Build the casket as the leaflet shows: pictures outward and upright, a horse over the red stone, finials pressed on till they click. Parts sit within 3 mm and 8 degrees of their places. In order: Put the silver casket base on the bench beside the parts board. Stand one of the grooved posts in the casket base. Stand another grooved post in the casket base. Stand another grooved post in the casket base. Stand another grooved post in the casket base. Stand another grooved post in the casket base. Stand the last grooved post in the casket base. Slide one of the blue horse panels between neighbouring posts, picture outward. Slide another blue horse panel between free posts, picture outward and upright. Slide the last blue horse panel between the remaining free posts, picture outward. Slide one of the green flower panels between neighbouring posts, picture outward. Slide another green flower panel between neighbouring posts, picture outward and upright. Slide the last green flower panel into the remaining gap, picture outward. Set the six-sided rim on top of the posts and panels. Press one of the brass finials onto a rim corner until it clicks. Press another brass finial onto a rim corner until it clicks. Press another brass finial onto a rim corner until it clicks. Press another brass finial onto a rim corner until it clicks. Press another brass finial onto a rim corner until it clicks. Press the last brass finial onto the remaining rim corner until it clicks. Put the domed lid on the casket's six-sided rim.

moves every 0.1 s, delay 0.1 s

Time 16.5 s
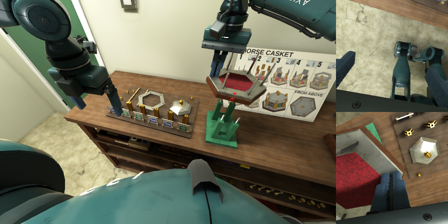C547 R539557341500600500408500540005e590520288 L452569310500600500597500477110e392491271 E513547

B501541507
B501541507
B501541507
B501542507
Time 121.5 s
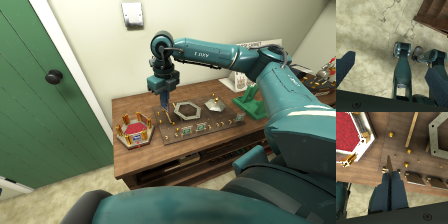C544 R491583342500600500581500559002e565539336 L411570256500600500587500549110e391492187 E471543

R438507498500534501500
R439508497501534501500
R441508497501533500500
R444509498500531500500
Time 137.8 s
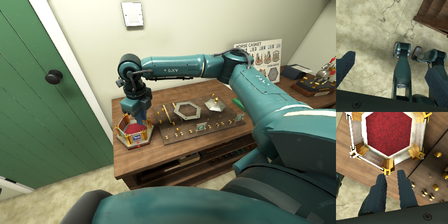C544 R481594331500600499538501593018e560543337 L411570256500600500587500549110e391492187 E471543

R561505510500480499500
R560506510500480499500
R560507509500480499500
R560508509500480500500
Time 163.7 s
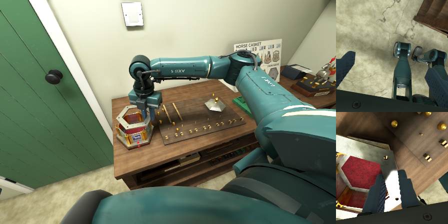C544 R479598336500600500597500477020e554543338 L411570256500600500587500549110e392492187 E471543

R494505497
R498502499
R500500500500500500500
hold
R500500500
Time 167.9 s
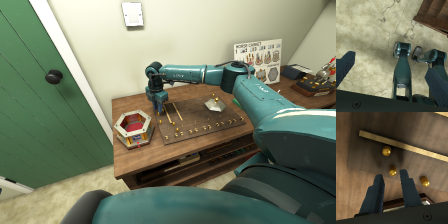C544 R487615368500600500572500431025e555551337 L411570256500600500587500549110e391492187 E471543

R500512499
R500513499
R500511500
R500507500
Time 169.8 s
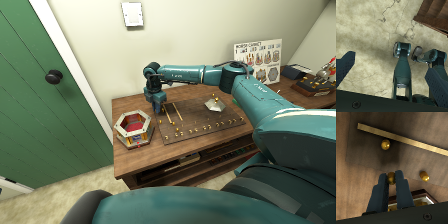C544 R482607365500600500573500432012e553549338 L411570256500600500587500549110e391492187 E471543

R467461480500498499500
R465467479500498500500
R469476482500498500500
R477489487500498500500
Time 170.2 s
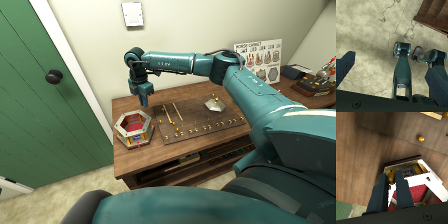C544 R468595357501600501575500434012e542542338 L411570256500600500587500549110e391492187 E471543

R485499491
R493504496
hold
hold
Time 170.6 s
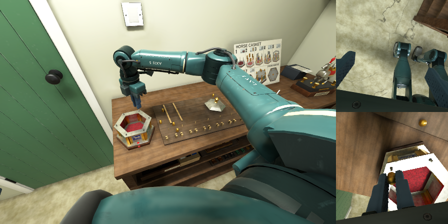C544 R465595355501600500575500434012e539542338 L411570256500600500587500549110e391492187 E471543

hold
hold
R500502500
R500504500499499500500
R501505501
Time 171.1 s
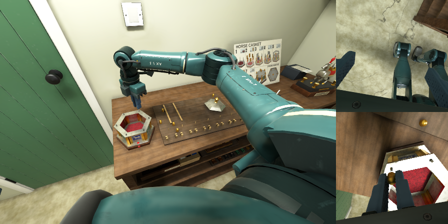C544 R465597355501600500576499435012e539543338 L411570256500600500587500549110e391492187 E471543

R500505501
R500505500
R500505499
R500505500
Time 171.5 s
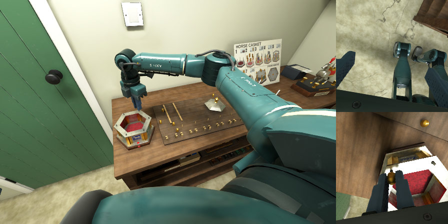C544 R465598355501600500576499435012e539544337 L411570256500600500587500549110e391492187 E471543

R500505500
R500504500
R500503500
R500502500
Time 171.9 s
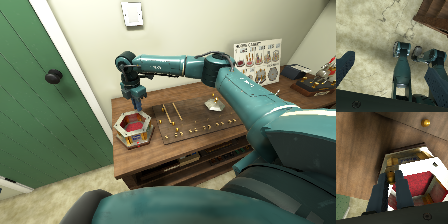C544 R465600355501600500576499435012e539544338 L411570256500600500587500549110e391492187 E471543

hold
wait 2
R500501500
R500503500
R500505500
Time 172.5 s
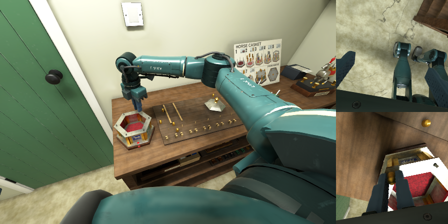C544 R465601355501600500576499435012e539545337 L411570256500600500587500549110e391492187 E471543

R500505500
R500505500
R500505500
R500507500
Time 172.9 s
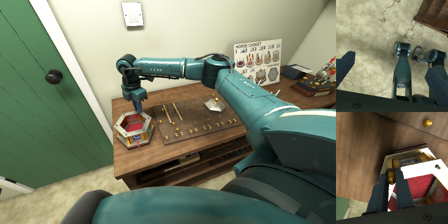C544 R465602355501600500576499435012e538546338 L410570256500600500587500549110e391492187 E471543

R500509500
R500510500
R500511500
hold
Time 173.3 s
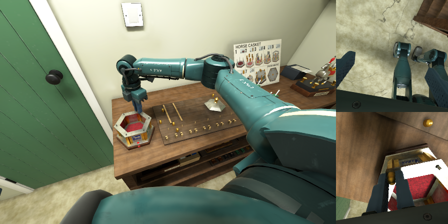C543 R465603355500600500576500435012e538546338 L410570256500600500587500549110e391492187 E471543

R500508500
R500505500
R500503500
R500501500
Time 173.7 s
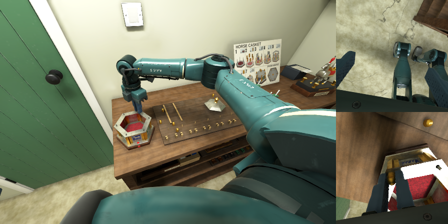C544 R465603355500600500576500435012e538546338 L410570256500600500587500549110e391492187 E471543

R500498500
R500497500
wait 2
R500500500
hold
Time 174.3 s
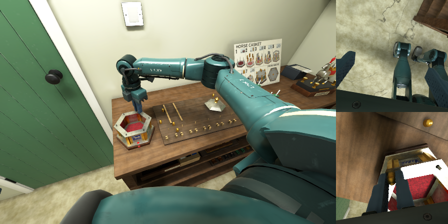C544 R465603355501600500576499435012e539546337 L410570256500600500587500549110e391492187 E471543

hold
hold
R500500500500500500514
hold
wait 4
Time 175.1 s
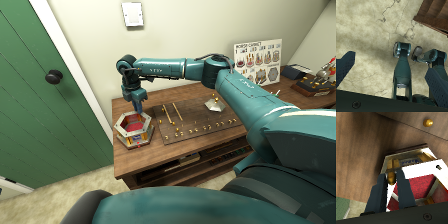C544 R465603355501600500576499435024e539546337 L411570256500600500587500549110e391492187 E471543

hold
hold
R500496500
R500485500
R504477502499502501500
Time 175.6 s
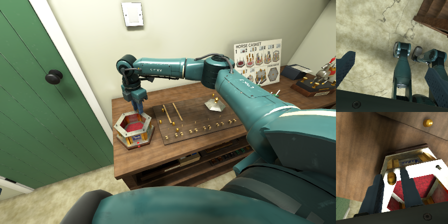C544 R465601355501600500576499435026e539545337 L411570256500600500587500549110e391492187 E471543

R512476508498507502500
R522485515496513504500
R532502522494520507500
R538519527494524509500
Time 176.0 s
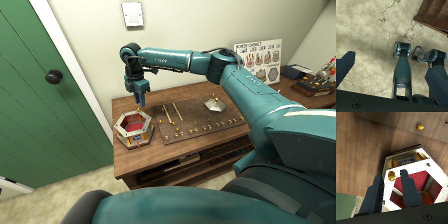C544 R472593359496600496567500426026e548543338 L411570256500600500587500549110e391492187 E471543

R539527528494524509500
R535528526495522509500
R529527522497518507500
R522524516498514506500
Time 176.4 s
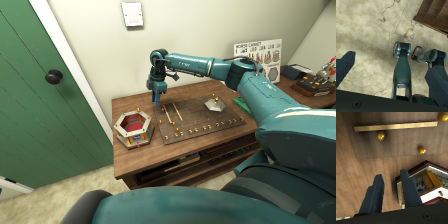C544 R487604370481598492538500408026e564550336 L410570256500600500587500549110e391492187 E471543

R513520510499508504500
R507515506500504502500
hold
hold
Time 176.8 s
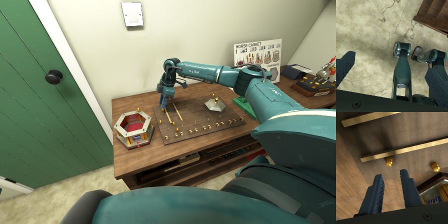C544 R492612375475597493528500404026e567553335 L411570256500600500587500549110e391492187 E471543

hold
R499505499
R499510499
R499513500
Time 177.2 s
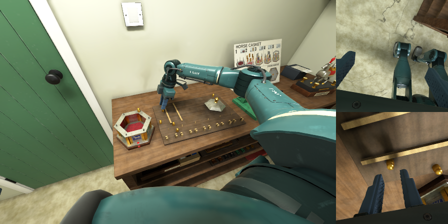C544 R492614374475597493528500404026e567554335 L411570256500600500587500549110e391492187 E471543

R499513500
R500514500
R500513500
R500508500
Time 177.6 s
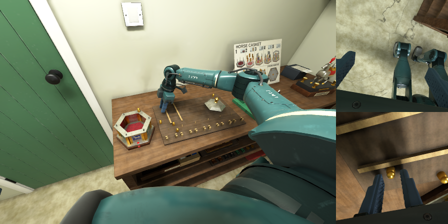C544 R492620374475597493528500404026e566556334 L411570256500600500587500549110e391492187 E471543

hold
hold
R500500500500501499474
hold
R500500500500500500500
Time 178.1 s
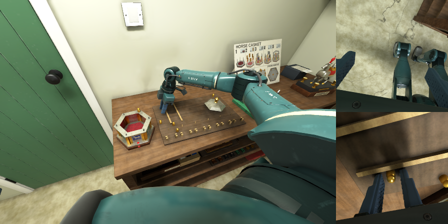C544 R492620374476597493527500404017e566557335 L410570256500600500587500549110e391492187 E471543

hold
hold
hold
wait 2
R500490500
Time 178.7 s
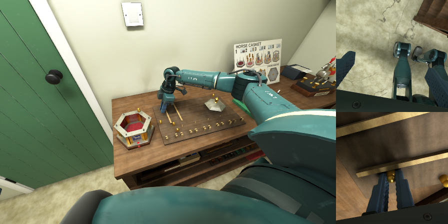C544 R492620374475597493528500404012e566557335 L411570256500600500587500549110e391492187 E471543

R499479499500499500500
R496468493500496500500
R493464485499492500500
R488462473499486500500
